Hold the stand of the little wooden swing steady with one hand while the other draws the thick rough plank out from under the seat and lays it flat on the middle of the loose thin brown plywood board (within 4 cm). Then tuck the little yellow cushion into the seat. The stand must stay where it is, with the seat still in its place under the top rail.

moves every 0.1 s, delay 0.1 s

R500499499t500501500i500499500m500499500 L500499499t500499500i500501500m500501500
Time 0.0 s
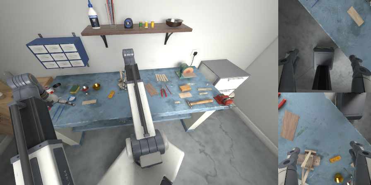C548 R484629393500600500439500420126t500425646i512574647m488574647e490577371 L382625323500600500561501579126t500575645i512426647m488426647e396573304

R499500501500502500500t500505500i500495500m500495500 L502502500501501499500t500491500i500509500m500509500
R496503504501505500500 L506507503503503498500t500488500i500512500m500512500
R492508509501511499500t500504500i500496500m500496500 L512515506505505497500t500489500i500511500m500511500
R488512514502517499500t500504500i500496500m500496500 L518524510508508495500t500492500i500511500m500511500
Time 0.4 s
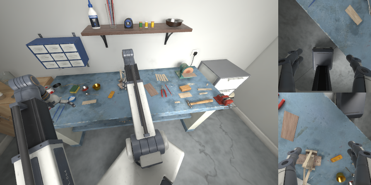C548 R482631396500600500433500426121t500430646i512568647m488568647e488579373 L385629325502600503564496576109t500564646i512438647m488438647e397576303

R484516519503522499500 L525531515511511493500t500494500i500511500m500511500
R481520522503526498500t500502501 L533536520515512492500t500494500i500511500m500511500
R479522525503528499500t500510502i500493501m500492501 L540538524519513491500t500494500i500511500m500511500
R479522526504528499500t500501500i500499500m500499500 L545536527521513490500t500493500i500511500m500511500
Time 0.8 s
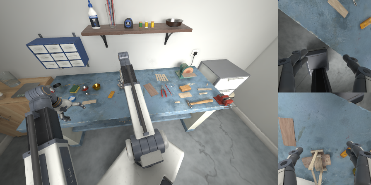C548 R473641407504600504408505460107t500438647i512562648m488562648e480586381 L401646336518595525576470558085t500555646i512452647m488452647e402591300

R480522525505528499500t500507501i500494501m500495501 L548532530523511489500t500492500i500511500m500511500
R479522525505529500500t500496498i500503499m500504499 L550528532525509490500t500492500i500511500m500511500
R479522525505529500500 L551523534527506491500t500491500i500512500m500512500
R480522525506528500500 L550518537529504493500t500491500i500512500m500512500
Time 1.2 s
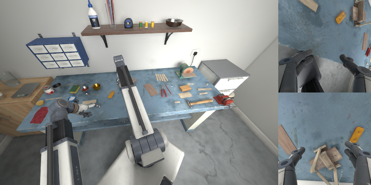C548 R465650417507599507400507497110t500436646i512563647m488563647e470594390 L420657349533580550577446535065t500546646i512464647m488464647e412610297

R479522524506528501500 L544515539530500496500t500491500i500511500m500511500
R479522524506528501500t500499500 L537512540530495499500t500489500i500506500m500506500
R479522525506528501500 L528510538528491505500t500488500i500504500m500504500
R479522525506528502500 L518509534525488511500t500495500
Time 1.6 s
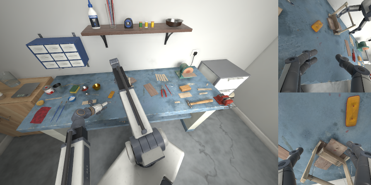C548 R455662430511599512410505543114t500434645i512565647m488565647e460603399 L437663369528549583577437512041t500532646i512474647m488474647e427627295

R481522524506527502500 L510505528521486516500t500494498i500506498m500506498
R483522523506525502500 L505501523517486521500t500495500i500501500m500501500
R487522520505521502500 L507496526515486525500t500493498i500503499m500503499
R493519515504515501500 L512492533514487527500t500489497i500506498m500506498
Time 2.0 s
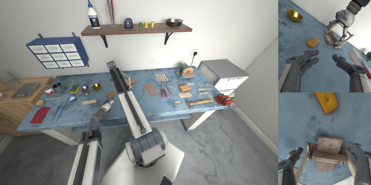C548 R448671438513598514428499570114t500434645i512565647m488565647e452611407 L439663380501533594589457514033t500527645i512477646m488477646e443637298

R497516510503509501500 L522488540514487528500t500499500i500498500m500498500
R500511505502504501500 L533488544513487528500i500496501m500496501
R502506502 L543490545511488525500t500505502
L549494544509491520500
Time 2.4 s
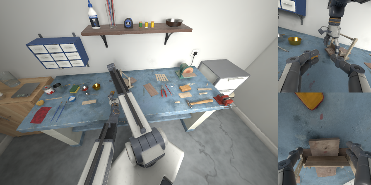C548 R448676442514598516434497575114t500434645i512565647m488565647e451617410 L451659398475511596596490526032t500525645i512476646m488476646e465645315

L548499542507496513500
L541502540504500506500
L534502538502503502500
L529498535501505500500
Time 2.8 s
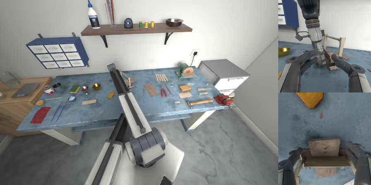C548 R448677442513598516434497575114t500434645i512565647m488565647e451617410 L468659416472502596596500528034t500526645i512475646m488475646e482652334

L523496530501505500500
L517495523500504500500
L512496516500504499500
L508496509500503499500
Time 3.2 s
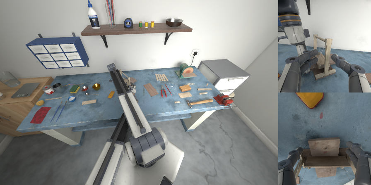C548 R448676442513598516434497575114t500434645i512565647m488565647e451617410 L477658428478501598598500522034t500526646i512475646m488475646e486652344

L504497504
hold
hold
hold
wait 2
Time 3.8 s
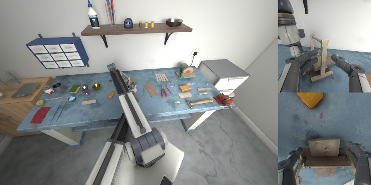C548 R448676442513598516434497575114t500434645i512565647m488565647e451617410 L477658429479502598598500521034t500526646i512475646m488475646e486651345

R500497498 L499497498
hold
R500497498 L500497498
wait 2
Rt500503500i500497500m500497500 Lt500497500i500503500m500503500
R500500499t500505501i500497501m500497501 L499498501t500495499i500503499m500503499
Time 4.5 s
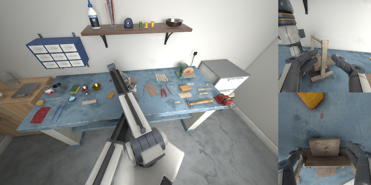C548 R448676441513598516434497575113t500434646i512564647m488564647e451616409 L477658429479502598598500521033t500526646i512476646m488476646e486651345

R500503499t500502500i500498500m500498500 L498498503t500498500i500502500m500502500
R501504499t500503501i500497501m500497501 L498499504t500495498i500504499m500504499
R501503500t500500499i500500499m500499500 L499499504t500489497i500508498m500508498
R501503500t500503500i500498500m500498500 L499499504500501501500t500499500i500501500m500501500
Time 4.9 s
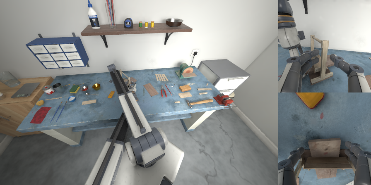C548 R448678442513598516434497575106t500438646i512561647m488561647e451618410 L477658431479502598598500521021t500519644i512481645m488481645e486651347

R501503500t500499499i500501499m500501499 L498498504t500496500i500503500m500503500
R501503499i500501500 L498498504t500506502i500497501m500497501
R501504499t500498500 L498498504
R500504499 L498499504i500497501m500497501
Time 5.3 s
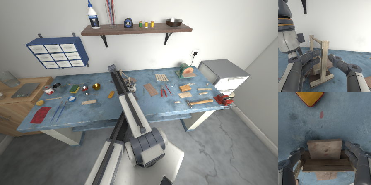C548 R449680442513598516434497575107t500437645i512562647m488562647e451620410 L476658433480502598598501520023t500520645i512481646m488481646e485651349

R500503499 L498499504
R500503499
R500504499
R500504499
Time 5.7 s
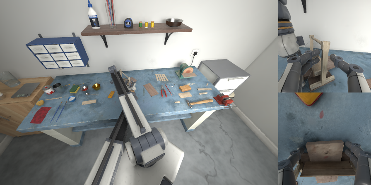C548 R449683442514598516434497575108t500437646i512562647m488562646e451622410 L476658434480502598598500520026t500522645i512479646m488479646e484651350

R500498499
hold
hold
hold
hold
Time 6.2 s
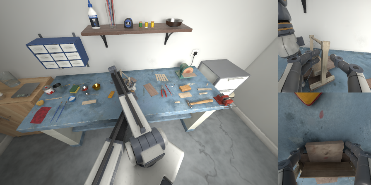C548 R449683442514598516434497575108t500437646i512562647m488562646e451622410 L476658434480502598598501520026t500522645i512479646m488479646e484651350

hold
Rt500502500m500499500 Li500501500m500501500
Rt500510500i500491500m500490500 Lt500495500i500505500m500505500
Rt500513500i500488500m500488500
Ri500489500m500488500 Li500505500m500505500
Rt500507500i500488500m500495500 Lt500495500i500505500m500505500
R500499499501500500500t500495500i500499500m500499500 Lt500497499i500502499m500502499
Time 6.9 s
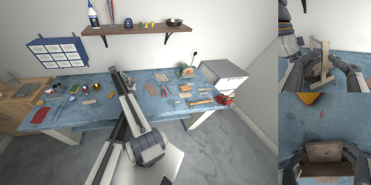C548 R449683442514598516434497575088t500446645i512552647m488552646e451622410 L476658434480502598598501520016t500517645i512484647m488484647e484651350

Rt500505501i500493500m500491500 Lt500493497i500505498m500505498
Rt500517501i500486500m500484500 Lt500495498i500503499m500503499
Rt500525500i500481500m500480500 Li500503499
Rt500525499
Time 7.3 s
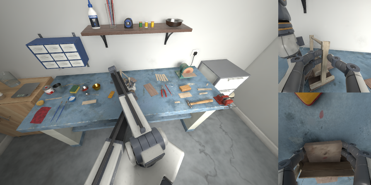C548 R449683442514598516434497575085t500446646i512548647m488549647e451622410 L476658434480502598598501520010t500513644i512486646m488487646e484651350

Rt500530497i500478498m500477498 Lt500498500i500503499m500503499
hold
Lt500498499
Rt500528498 Lt500497499
R496495496499500501500
R491490491497500503500
R489481488494500507500
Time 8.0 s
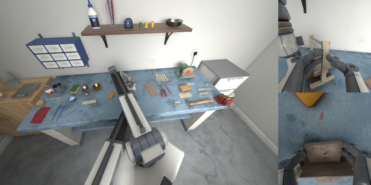C548 R447681440512598514434497575085t500447646i512548647m488549647e451620409 L476658434480502598598501520007t500512644i512488645m488488646e484651350

R490472488491500511500 Li500502500
R495465491488501515500 Lt500498500i500502500m500502500
R498462495485501517500 Lt500498499i500503499
R482466482487500515500 Lt500497499i500503499m500503499
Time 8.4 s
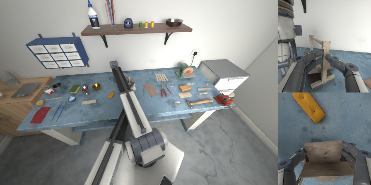C548 R444668436492600497435497576085t500447646i512548647m488549647e459609415 L476658434480502598598501520004t500510644i512489645m488490645e484651350

R452476458491500511500 Lt500495499i500504499m500504499
R445482452493500508500 Lt500497499i500503499m500503499
R463484467494500507500 Li500502500m500502500
R484488485495500506500 Lt500498499m500501500
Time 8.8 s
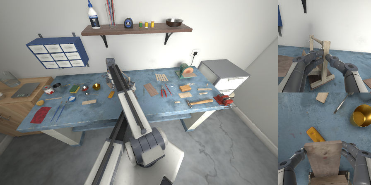C548 R426660420479597486435497576085t500447646i512548647m488549647e450603407 L476658434480502598598500520003t500510644i512490645m488490645e485651350

Lt500499500i500501500
Lt500501500i500500501m500500501
Li500499500m500499500
Lt500501500m500499500
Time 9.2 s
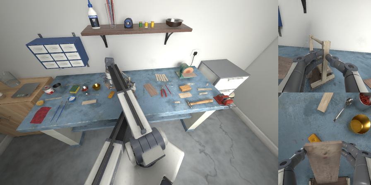C548 R424659419476596483435497576085t500446646i512548647m488549647e450603407 L476658434480502598598501520005t500511644i512489646m488489646e484651350

Lt500502501i500499500m500498500
R499498498
R498498497
R495498495 Lt500502501i500498501m500499501
R493497494
R495497495
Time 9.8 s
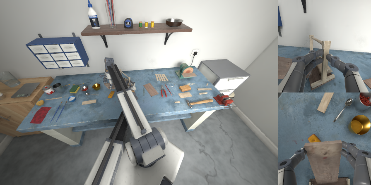C548 R423659418476596483435497576085t500447646i512548647m488549647e449603406 L476658434480502598598501520008t500513645i512488646m488488647e484651350

hold
hold
Lt500507500i500494500m500494500
Lt500510500i500491500m500490500
Lt500508500i500492500
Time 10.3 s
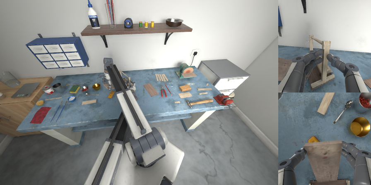C548 R422659417476596483435497576085t500446646i512548647m488549647e448603406 L476658434480502598598501520015t500517646i512485647m488485647e484651350

Lm500495500
hold
hold
L500498500
L500498502
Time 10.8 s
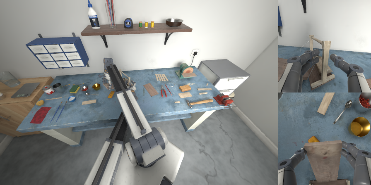C548 R422659418476596483435497576085t500446646i512548647m488549647e448603406 L476658434480502598598501520028t500523646i512478647m488478647e484651350

L500498504
L500498505
L500498504
L500498502
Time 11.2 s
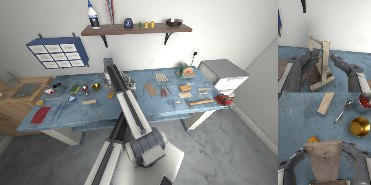C548 R422659418476596483435497576085t500446646i512548647m488549647e448603406 L476658437480502598598501520028t500523646i512478647m488478647e484651353

hold
Lt500495500i500506500m500506500
hold
Lt500495500i500506500m500506500
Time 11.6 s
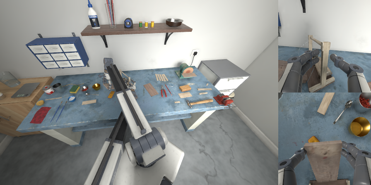C548 R422659418476596483435497576085t500446646i512548647m488549647e448603406 L476658437480502598598501520020t500520646i512482647m488482647e484651353

Lt500495500i500505500m500505500
Lt500495499i500504499m500504499
Lt500490496i500508497m500508497
Lt500487494i500511495m500511495
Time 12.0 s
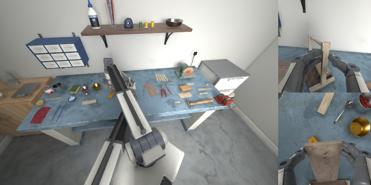C548 R422659418476596483435497576085t500446646i512548647m488549647e448603406 L476658437480502598598501520013t500515645i512486646m488486647e484651353

Lt500489495i500508496m500509496
Lt500493497i500506498m500507498
Lt500497499i500502500m500503500
Lt500498500m500502500
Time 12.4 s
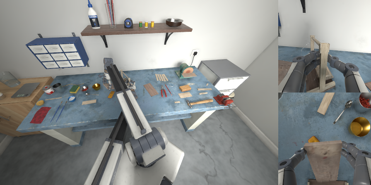C548 R422659418476596483435497576085t500446646i512548647m488549647e448603406 L476658437480502598598501520000t500509642i512492644m488492645e484651353

Li500501500
R499498498 Lt500500501i500500501m500500501
R497498496 Lt500501501i500499501m500499501
R494496493501500499500 Lt500501501
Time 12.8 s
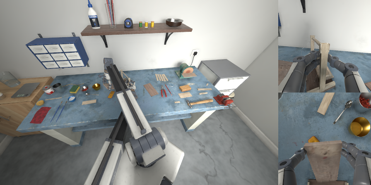C548 R421659417476596483435497576085t500446646i512548647m488549647e448603406 L476658437480501598598501520002t500510644i512492645m488491646e484651353

R491491490503500498500 Li500499501
R488486488505499495500 Lt500501500m500499500
R488480488507498492500 Li500498501
R490474490510498490500 Lt500501501
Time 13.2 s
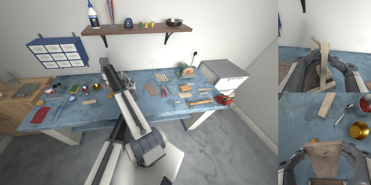C548 R417654413483598489434497575085t500446646i512548647m488549647e441598399 L476658437480502598598501520004t500511644i512491645m488490646e484651353

R496471493512497488500
R502470496513496486500 Lt500503501i500496501m500497501
R509472501513495486500 Li500496501m500496501
R513477503511495489500 Lt500502500m500496501
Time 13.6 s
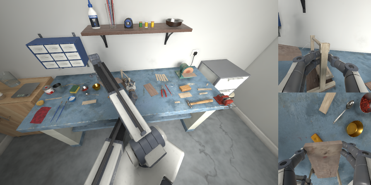C548 R418643413501600507429496571085t500446646i512548647m488549647e432587389 L476658437480502598598501520008t500514645i512488646m488489646e485651353

R510487502 Lm500496501
hold
hold
Lm500501500
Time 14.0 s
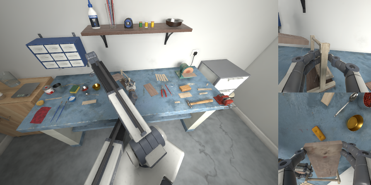C548 R421640414505599511428496569085t500446646i512548647m488549647e432585387 L476658437480502598598501520011t500514645i512487646m488485647e484651353

hold
Lt500506500i500494500m500495500
Lt500509500i500491500m500492500
hold
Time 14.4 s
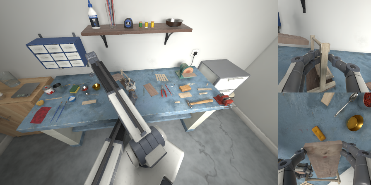C548 R421640414505599511428496569085t500446646i512548647m488549647e433585387 L476658437480502598598501520020t500519645i512482646m488482647e484651353

hold
hold
hold
L500498497
L500498494
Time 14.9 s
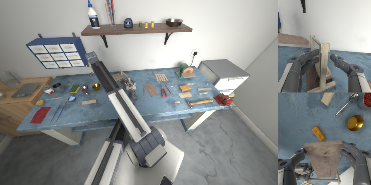C548 R421640414505599511428496569085t500446646i512548647m488549647e433585387 L476658437480502598598501520028t500523645i512478647m488478647e484651353

L501498492
R500497498 L501498491
L500498491
hold
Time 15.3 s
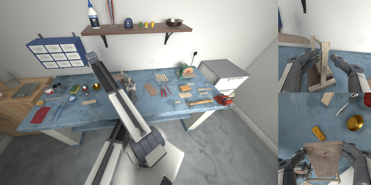C548 R421640413505599511428496569085t500446646i512548647m488549647e433585387 L476658434480502598598500520028t500523645i512478647m488478647e484651350

hold
Lt500495500i500505500m500506500
hold
Li500505500m500506500
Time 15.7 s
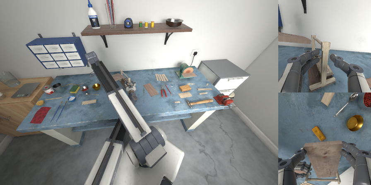C548 R421640413505599511428496569085t500446646i512548647m488549647e433585387 L476658434480502598598501520021t500520645i512481647m488482647e484651349

Lt500499500i500501500m500502499
Lt500494498i500505499m500505498
Lt500489496i500508497m500508497
Lt500488496i500509497m500509497
L499498500m500509497
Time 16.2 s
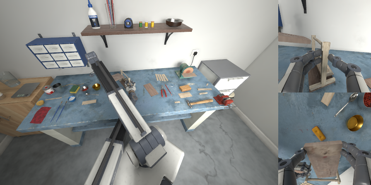C548 R421640413505599511428496569085t500446646i512548647m488549647e433585387 L476658434480502598598501520014t500516645i512485646m488485646e484651349

L499498502t500491497i500507498
L498498503t500492497i500506498m500508497
L498498502t500493497i500505498m500507498
L499498501
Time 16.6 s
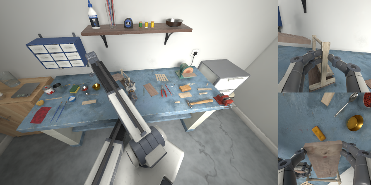C548 R421640413505599511428496569085t500446646i512548647m488549647e433585387 L475658435480502598598501520014t500516645i512485646m488486646e484651351

Lt500494498
hold
Li500504499m500506498
R501497499501500499500
R502495500502499498500
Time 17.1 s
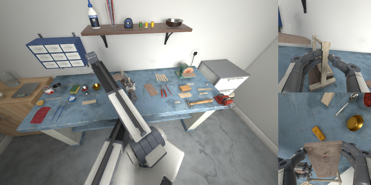C548 R421640414506599512428496569085t500446646i512548647m488549647e432585387 L475658435480502598598501520014t500516645i512485646m488486646e484651351

R504493501504498497500
R511491503505496495500 Lt500494498
R520489507506494494500
R532490512506491495500 Lm500505498
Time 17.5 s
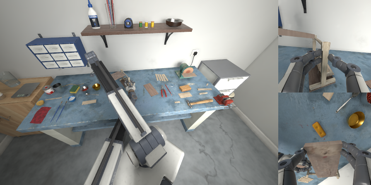C548 R428637417511597519422496563085t500446646i512548647m488549647e434583386 L475658435480502598598501520014t500516645i512485646m488486646e484651351

R542492516505488496500
R550494519503485497500 Lt500495498i500503499
R554496520502483498500
R556498519502483499500
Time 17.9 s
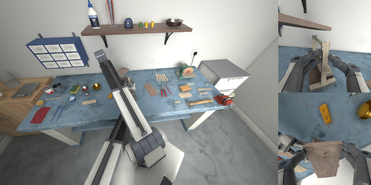C548 R446636425509596525411497546085t500446646i512548647m488549647e452583389 L475658435480502598598501520014t500516645i512485646m488485646e484651351

R557498517501483499500
R558498515501483499500 Lt500494498i500504499m500506498
R558499513501483499500
R559499511501482499500
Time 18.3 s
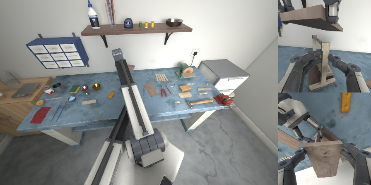C548 R471636432503596527403496522085t500446646i512548647m488549647e477584393 L475658435480502598598501520014t500516645i512485646m488486646e484651351

R559500509501482499500
R558504504501483499500
R556508498500484499500
R554513491500485499500
